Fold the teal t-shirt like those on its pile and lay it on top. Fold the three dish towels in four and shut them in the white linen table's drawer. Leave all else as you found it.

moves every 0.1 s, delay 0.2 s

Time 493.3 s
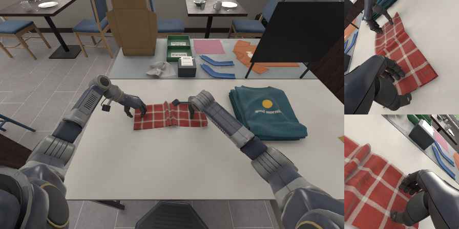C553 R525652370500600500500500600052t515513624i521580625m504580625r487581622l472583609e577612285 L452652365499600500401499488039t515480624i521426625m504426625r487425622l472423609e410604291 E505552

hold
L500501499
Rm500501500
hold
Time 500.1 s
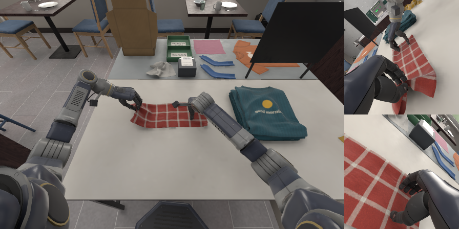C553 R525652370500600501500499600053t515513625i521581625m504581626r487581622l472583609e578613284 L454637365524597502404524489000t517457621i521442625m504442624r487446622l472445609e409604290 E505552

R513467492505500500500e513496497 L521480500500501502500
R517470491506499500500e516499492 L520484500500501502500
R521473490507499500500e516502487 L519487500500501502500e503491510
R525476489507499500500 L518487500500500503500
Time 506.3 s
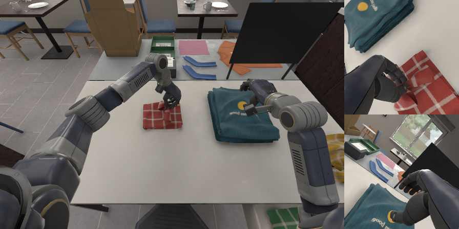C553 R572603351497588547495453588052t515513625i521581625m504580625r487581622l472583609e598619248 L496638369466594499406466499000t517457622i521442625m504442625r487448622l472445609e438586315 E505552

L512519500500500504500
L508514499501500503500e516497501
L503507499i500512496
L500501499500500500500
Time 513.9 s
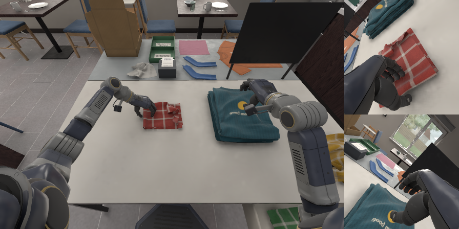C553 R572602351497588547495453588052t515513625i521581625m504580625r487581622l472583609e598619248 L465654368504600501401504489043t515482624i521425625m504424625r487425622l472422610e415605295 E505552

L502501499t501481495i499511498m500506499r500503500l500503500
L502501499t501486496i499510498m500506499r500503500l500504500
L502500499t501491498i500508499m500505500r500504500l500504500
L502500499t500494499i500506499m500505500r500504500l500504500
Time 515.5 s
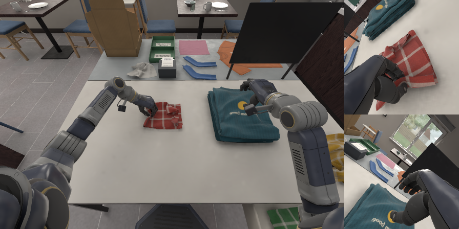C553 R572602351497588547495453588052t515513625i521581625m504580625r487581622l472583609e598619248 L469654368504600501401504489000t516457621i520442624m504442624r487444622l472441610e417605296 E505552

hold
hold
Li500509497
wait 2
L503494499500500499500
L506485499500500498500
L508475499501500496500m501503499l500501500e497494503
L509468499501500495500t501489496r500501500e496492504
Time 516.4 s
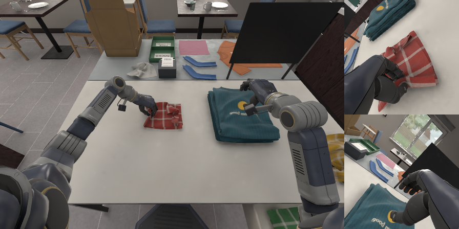C553 R572602351497588547495453588052t515513625i521581625m504580625r487581622l472583609e598619248 L470652368505600500401505489000t516457621i521442624m504442624r487444622l472442610e417605295 E505552

L509465499500500495500e497491505
L509464499500500495500
L508464498501500495500i500510497m500504499
L506464497501500494500
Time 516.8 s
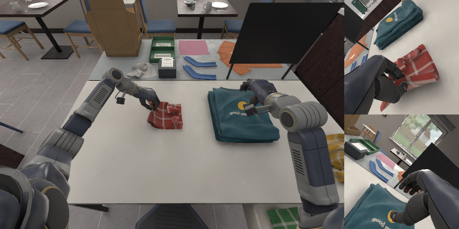C553 R572602351497588547495453588052t515513625i521581625m504580625r487581622l472583609e598619248 L474639368512599501401512489000t517456621i521442624m505442624r487445622l472443610e415603297 E505552

L505464494501500493500l500501500
L505463493501500493500t500488495m500505498r500501500
L504464491500500493500e494495500
L502466489500500493500i499510496e493495499
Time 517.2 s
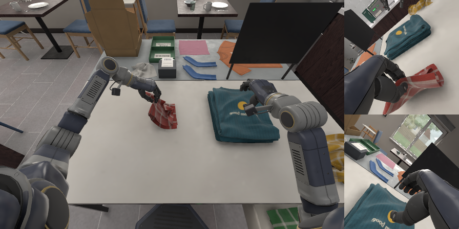C553 R572603351497588547495453588052t515513625i521581625m504580625r487581622l472583609e598619248 L477623366521598503403522489000t517457621i521442625m504442625r487445622l472444610e414601297 E505552

L500468488501500494500
L497469486501499495500
L493469481500499496500
L489469477500499497500
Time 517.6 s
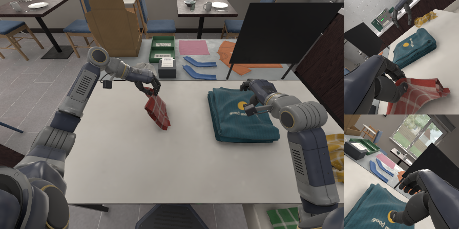C553 R572603351497588547495453588052t515513625i521581625m504580625r487581622l472583609e598619248 L478608362530595504405531489000t517456621i521442625m504443624r487446622l472444610e411599297 E505552

L486472474500499497500
L485477471500499497500e486503485
L488485470500499499500e487504484
L491493469499499501500e490506484
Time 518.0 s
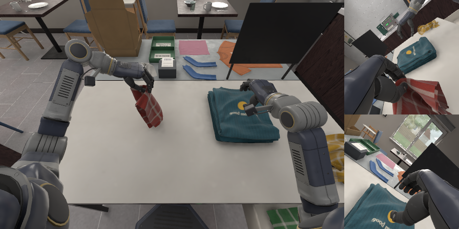C553 R572603351497588547495453588052t515513625i521581625m504580625r487581622l472583609e598619248 L473595352535594505407535487000t517456621i521442625m504443624r487446622l472444610e407600293 E505552

L493497467499500504500
L495499466499500507500
L497500470499500507500
L498499478499500505500
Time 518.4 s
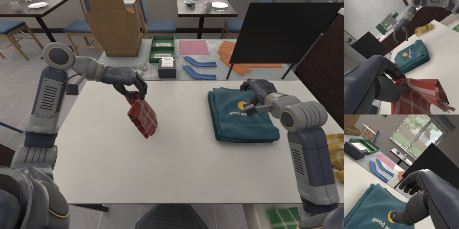C553 R572602351497588547495453588052t515513625i521581625m504580625r487581622l472583609e598619248 L470592338531595505406532486000t517456621i521442625m504443624r487446622l472444610e402602285 E505552

L499499488
hold
L500500499499501500500
hold
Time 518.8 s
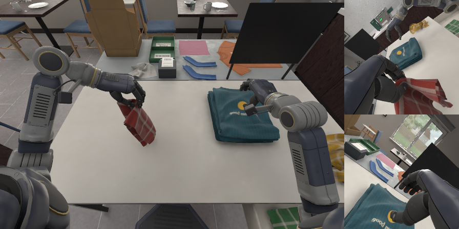C553 R572602351497588547495453588052t515513625i521581625m504580625r487581622l472583609e598619248 L469592331526597505405526485000t517456621i521442625m504443624r487446622l472444610e400603282 E505552

hold
L500499499
hold
hold
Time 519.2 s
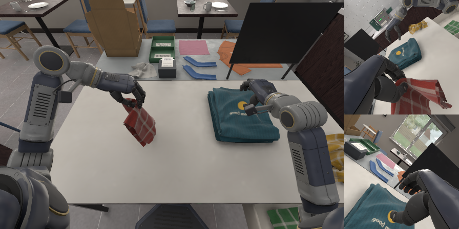C553 R572602351497588547495453588052t515513625i521581625m504580625r487581622l472583609e598619248 L469592330526597503404526486000t517456621i521442625m504443624r487446622l472444610e400603282 E505552

hold
hold
hold
hold
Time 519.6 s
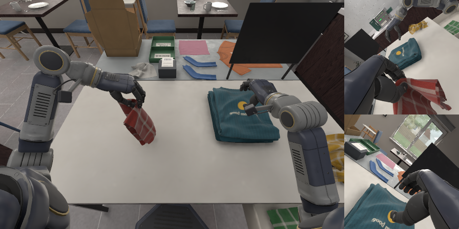C553 R572602351497588547495453588052t515513625i521581625m504580625r487581622l472583609e598619248 L469592330526597504404526486000t517456621i521442625m504443624r487446622l472444610e400602282 E505552

hold
hold
hold
hold
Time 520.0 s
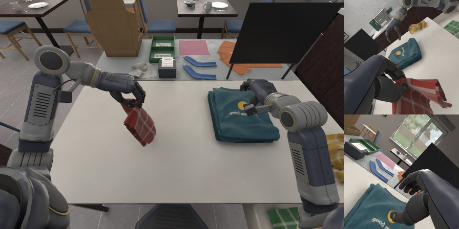C553 R572602351497588547495453588052t515513625i521581625m504580625r487581622l472583609e598619248 L469592331526597504404526486000t517456621i521442625m504443624r487446622l472444610e400602282 E505552

hold
hold
hold
hold
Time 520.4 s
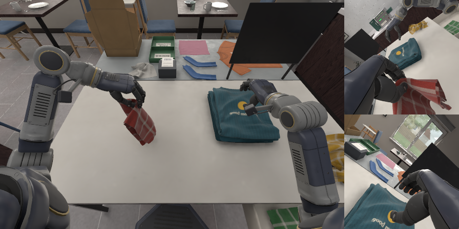C553 R572602351497588547495453588052t515513625i521581625m504580625r487581622l472583609e598619248 L469592331526597504404526486000t517456621i521442625m504443624r487446622l472444610e400603282 E505552

hold
hold
hold
hold
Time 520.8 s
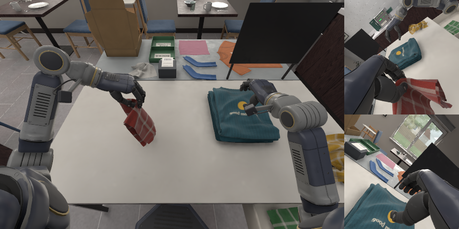C553 R572602351497588547495453588052t515513625i521581625m504580625r487581622l472583609e598619248 L469592330526597504404526486000t517456621i521442625m504443624r487446622l472444610e400603282 E505552

hold
hold
hold
hold
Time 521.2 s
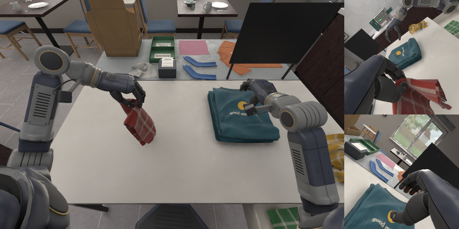C553 R572602351497588547495453588052t515513625i521581625m504580625r487581622l472583609e598619248 L469592330526597504404526486000t517456621i521442625m504443624r487446622l472444610e400603282 E505552

hold
hold
hold
hold
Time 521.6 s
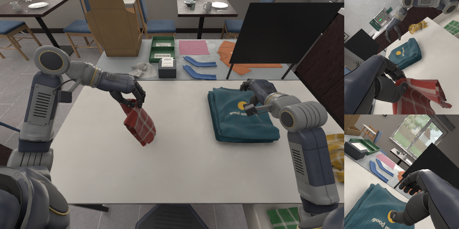C553 R572602351497588547495453588052t515513625i521581625m504580625r487581622l472583609e598619248 L469592331526597504404526486000t517456621i521442625m504443624r487446622l472444610e400603282 E505552

hold
hold
hold
hold
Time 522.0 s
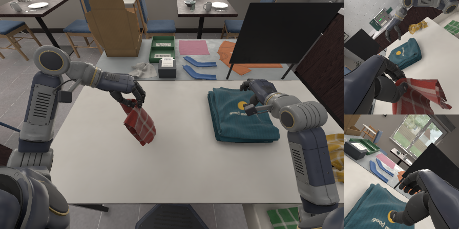C553 R572602351497588547495453588052t515513625i521581625m504580625r487581622l472583609e598619248 L469592331526597504404526486000t517456621i521442625m504443624r487446622l472444610e400603282 E505552

hold
hold
B499499500
B493496499
